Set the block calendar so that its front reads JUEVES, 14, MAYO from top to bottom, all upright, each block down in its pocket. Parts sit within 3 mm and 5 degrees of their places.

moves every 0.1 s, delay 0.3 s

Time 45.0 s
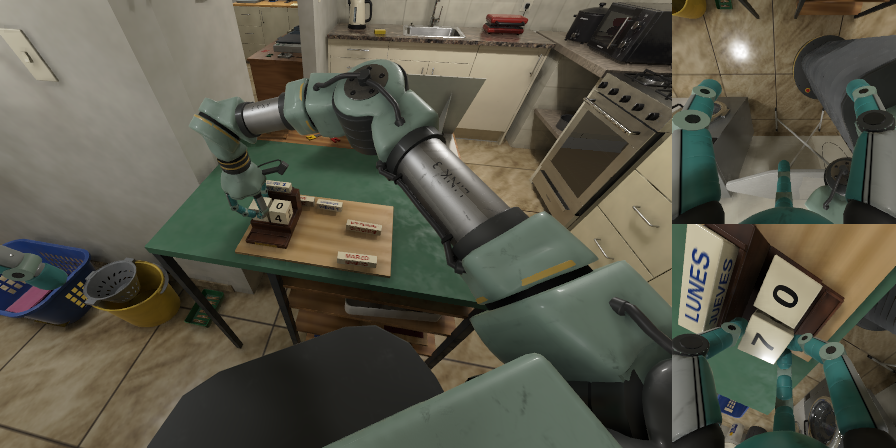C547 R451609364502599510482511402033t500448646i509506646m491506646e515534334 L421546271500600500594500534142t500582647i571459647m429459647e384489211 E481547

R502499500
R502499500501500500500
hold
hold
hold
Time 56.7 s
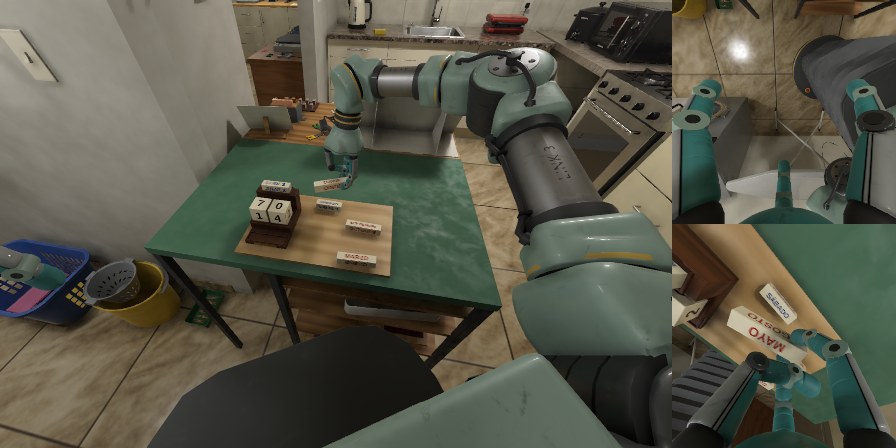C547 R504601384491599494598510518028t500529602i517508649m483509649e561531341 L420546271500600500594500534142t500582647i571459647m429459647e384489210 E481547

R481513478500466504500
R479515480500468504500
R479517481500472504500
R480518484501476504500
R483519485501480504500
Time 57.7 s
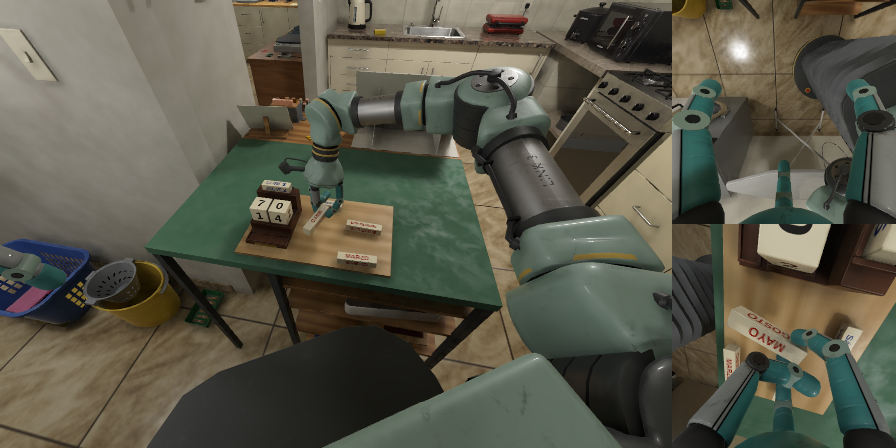C547 R491613366490598485544518588028t500529602i517508649m483509649e557538343 L421546271500600500594500534142t500582647i571459647m429459647e384489210 E481547

hold
hold
R501499499
hold
R501499500
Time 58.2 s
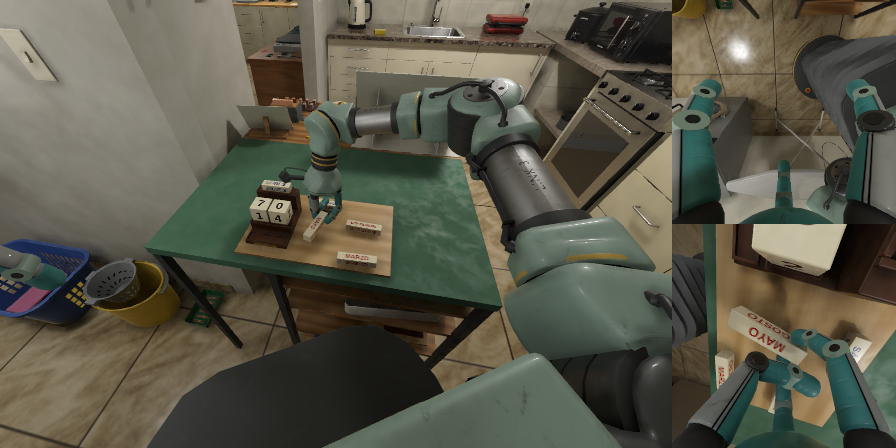C547 R490617366490598485543518589028t500529602i517508649m483509649e557540343 L421546271500600500594500534142t500582647i571459647m429459647e384489210 E481547

hold
R500499500
hold
hold
hold
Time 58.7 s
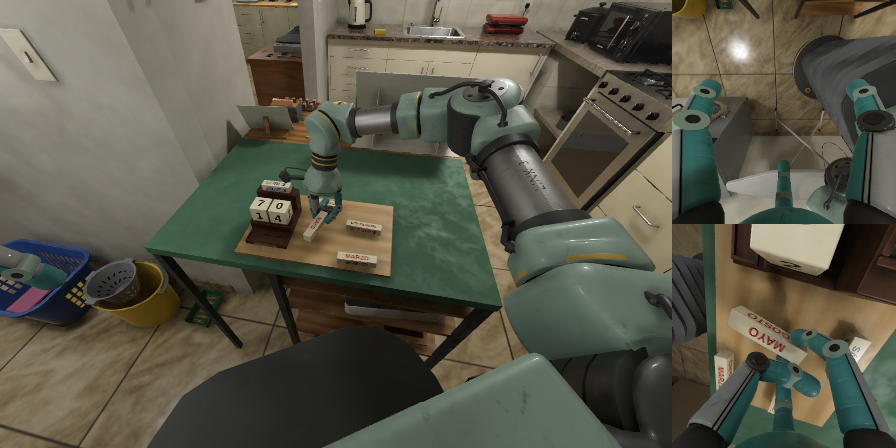C547 R490617366490598485543518589028t500529602i517508649m483509649e556540343 L420546271500600500594500534142t500582647i571459647m429459647e384489210 E481547

R501506499499500500500
R501514499
R501516499498500500500
R501513500
R501507500
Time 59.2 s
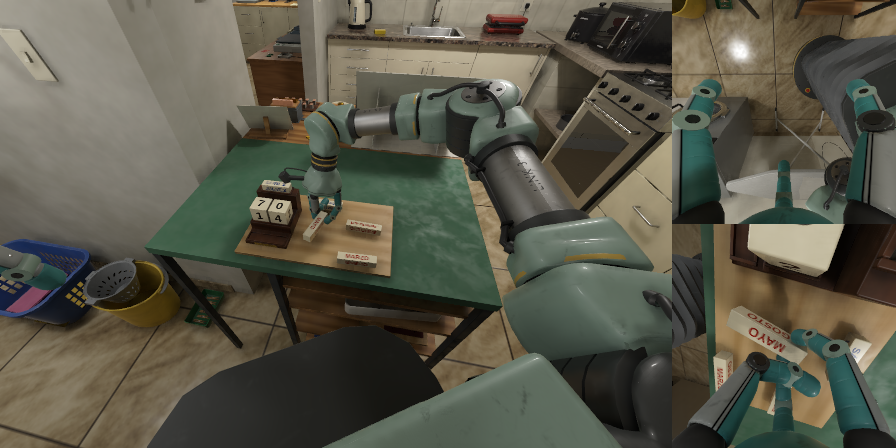C547 R490619367490598484543518589028t500529602i517508649m483509649e556541343 L421546271500600500594500534142t500582647i571459647m429459647e384489210 E481547

R501504499
hold
hold
hold
R501500499i503502500m497502500
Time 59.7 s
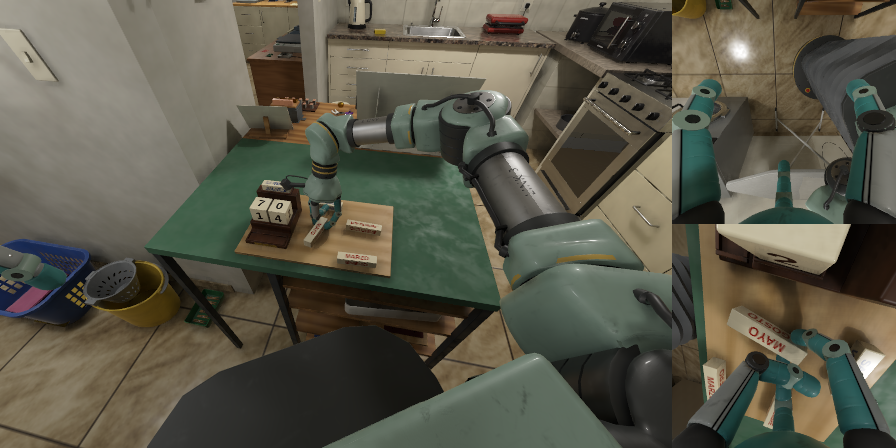C547 R490623367490598483543520588028t500529602i517508649m483509649e555545344 L421546271500600500594500534142t500582647i571459647m429459647e384489210 E481547

hold
Rm497502499
Ri503502499m497502499
Ri504502500m496502500
Ri503503499m497502499
Ri503503499m497503499
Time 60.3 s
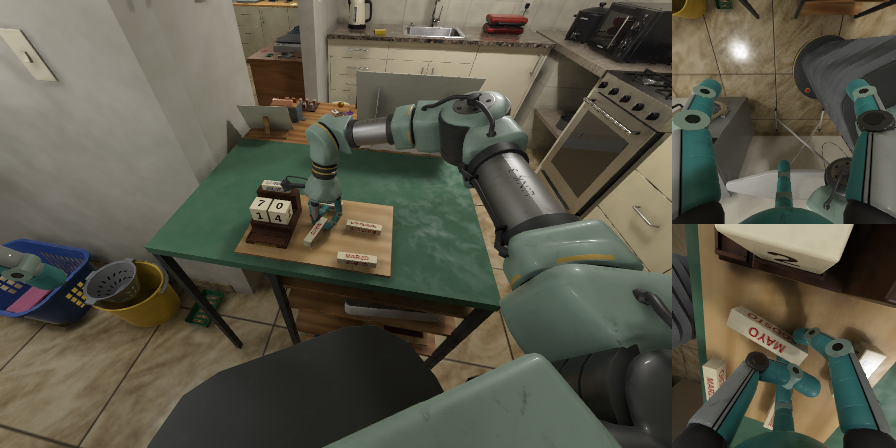C547 R490624367490598483543520588032t500529602i520510649m481510649e555545344 L420546271500600500594500534142t500582647i571459647m429459647e384489210 E481547

Ri503503499m497503499
hold
Ri503502499m496502499
Ri503502499m497502499
hold
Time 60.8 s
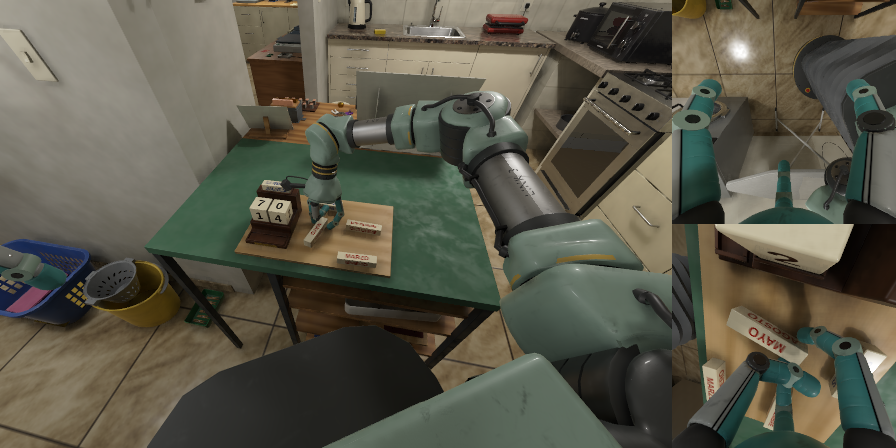C547 R490624367490598483543520588039t500529602i524513648m477513647e555545344 L421546271500600500594500534142t500582647i571459647m429459647e384489210 E481547

hold
R502487500
R502477501501502501500
R501473500502508503500
R500480498503516505500e517488497
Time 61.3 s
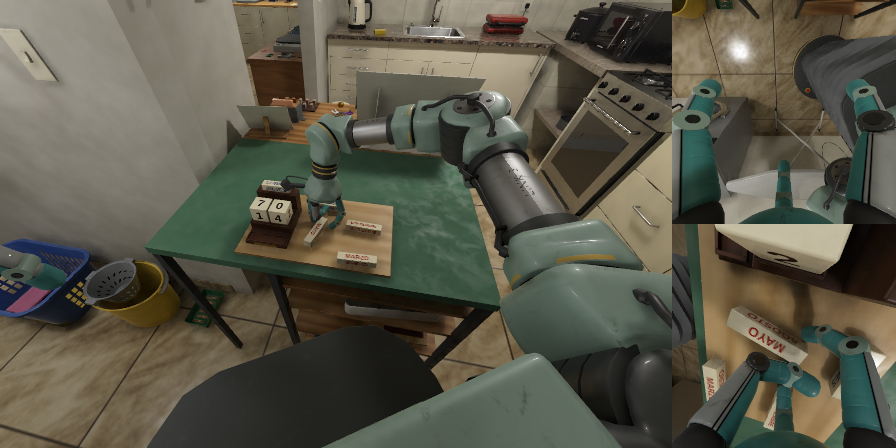C547 R490624367490598483543520588045t500529602i527515647m473516646e555545344 L421546271500600500594500534142t500582647i571459647m429459647e384489210 E481547

R499486496504524508500e524494497
R498489495504529510500e530500496
R497490494503532512500e532507496
R497491494501533514500e532508495
R497491495500533515500
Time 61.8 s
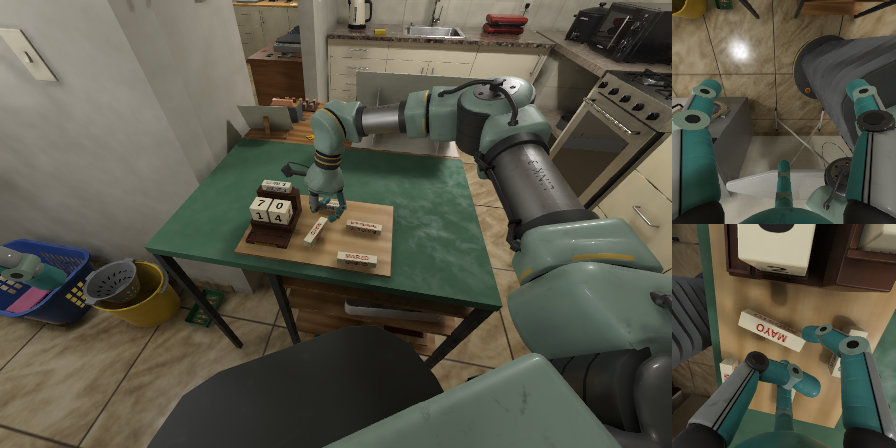C547 R490615367483598489556519581045t500529602i528516647m473516646e561539343 L421546271500600500594500534142t500582647i571459647m429459647e384489210 E481547

R497490495499533517500
R498491494497532517500
R498491495496532518500
R498491495495531519500
R498491495494530520500
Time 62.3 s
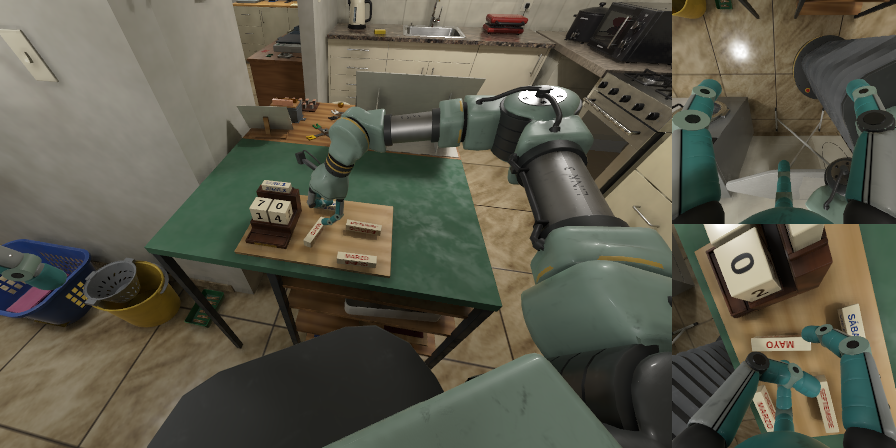C547 R487612365461592505583533546045t500529602i528516647m473516646e576542340 L420546271500600500594500534142t500582647i571459647m429459647e384489210 E481547

R499491495493527521500
R500492495493525520500
R500493495493522519500
R499494495494519517500
R500498497494515514500
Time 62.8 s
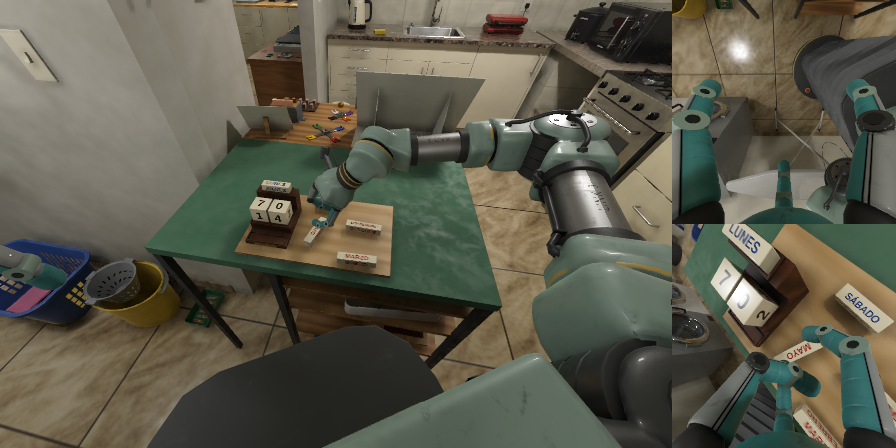C547 R486608364442579521581559502045t500529602i528516647m473516646e588550337 L420546271500600500594500534142t500582647i571459647m429459647e384489211 E481547

R500501497495511511500
R500502498497506507500
hold
R500499499500501501500
hold
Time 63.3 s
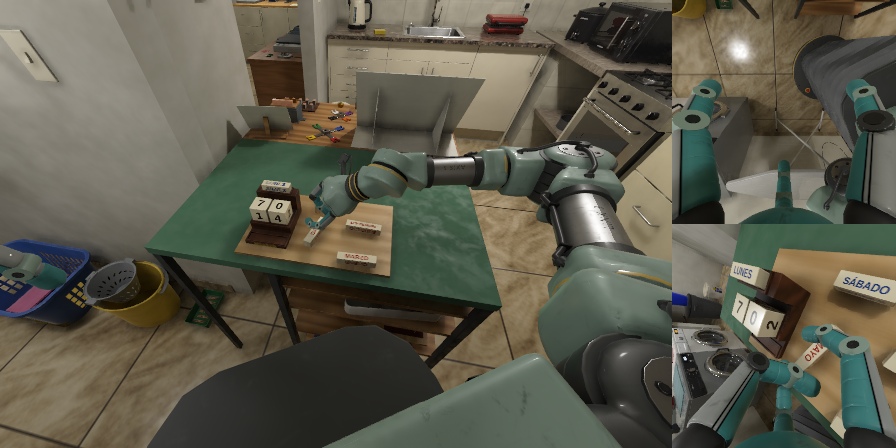C547 R485606363432566532561575475045t500529602i528516647m473516646e595560333 L420546271500600500594500534142t500582647i571459647m429459647e384489211 E481547

hold
Ri505503500m494503500
Ri508505501m492504501
Rm492504501
Ri508505501m492505501
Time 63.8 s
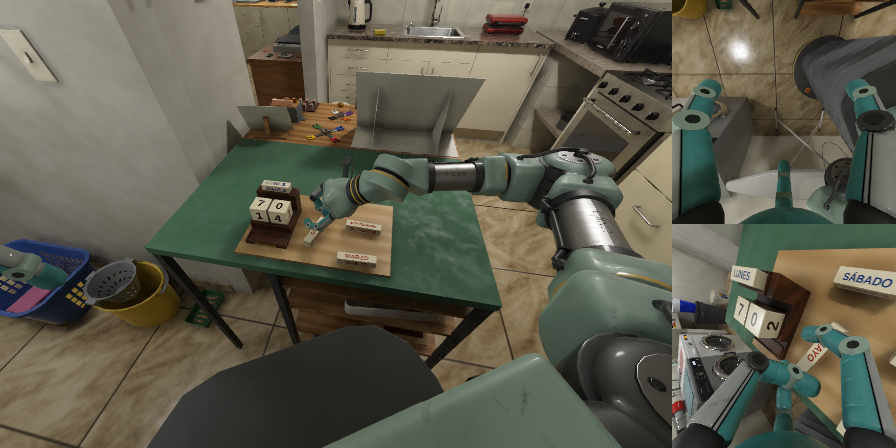C547 R485606363430564533558577473046t500529602i528516647m473516646e595562333 L420546271500600500594500534142t500582647i571459647m429459647e384489211 E481547

Ri508505501m492505501
Ri508505500m492505500
Ri508505500m492505500
Ri508505500m492505500
Ri508505500m492505500
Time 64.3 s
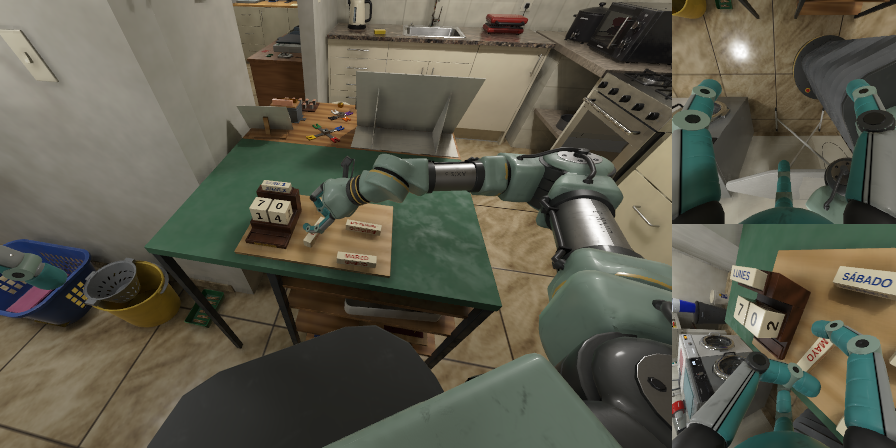C547 R485606363430564533558577473064t500529602i539523648m460523648e595562333 L420546271500600500594500534142t500582647i571459647m429459647e384489211 E481547

Ri508504499m492505499
Ri508504499m492505499
Ri508504499m492504499
Ri507504499
Ri505503499m495502499
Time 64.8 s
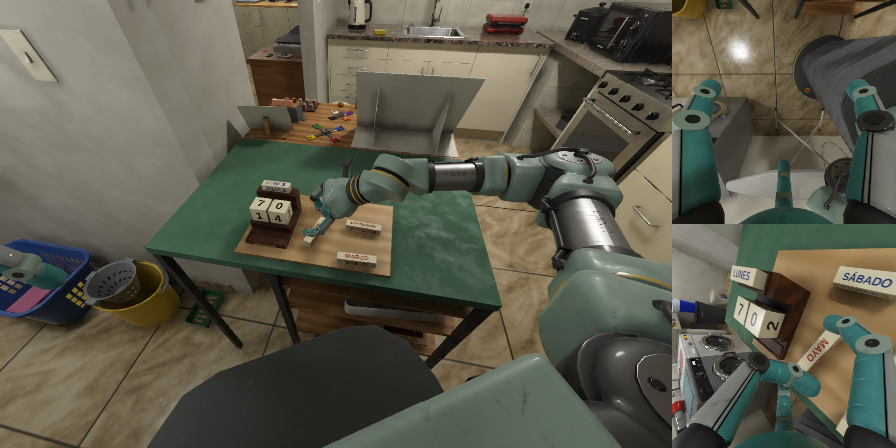C547 R485606363430564533558577473082t500529602i551529648m449530647e595562333 L420546271500600500594500534142t500582647i571459647m429459647e384489211 E481547

Ri504503500m497502500
R500498499t500499500i503502500m497502500
Rt500498500i503502500
Ri503502500m498501500
Rt500499499m498501500
Rt500500498i503501500m498501500
